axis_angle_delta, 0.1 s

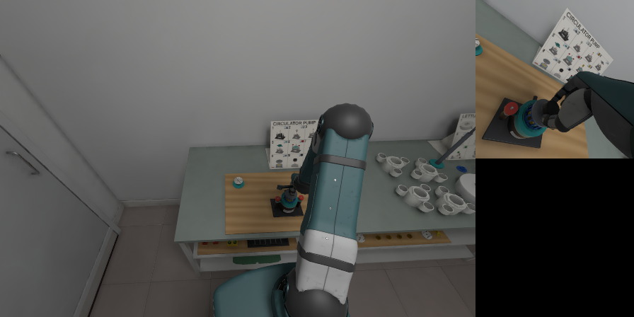R 507 -198 934, 0 0 -100, 90 -43 0, 17, tips 16 25 124, 15 69 125, 6 44 77. Camera 18 158 1739, 67 -12 -73, -18 -98 0

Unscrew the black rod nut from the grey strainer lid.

position: 0.0 0.0 0.0; gripper: 0.0; thumb: -0.3 1.9 -0.4; index: 0.2 -1.9 -0.5; middle: 0.0 0.0 -0.1
